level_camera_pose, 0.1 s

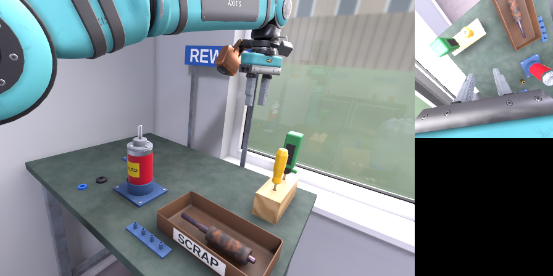R 141 79 585, 0 100 0, -83 0 -56, 40. Camera 1168, 3 32 95, 100 -9 0
R535520396500600500417500444040

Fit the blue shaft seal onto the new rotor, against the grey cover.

R517523395500600500410500456040
